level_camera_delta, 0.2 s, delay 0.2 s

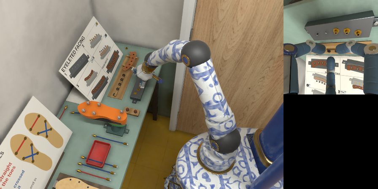R -36 1085 886, -23 91 33, -87 -4 -50, 23, tips 0 -20 132, 17 10 132, -17 10 132. Base. Camera 1178, -2 81 58, 100 3 0

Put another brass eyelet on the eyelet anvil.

R500501500500500500501t500501500i500500500m500499500 B500498500
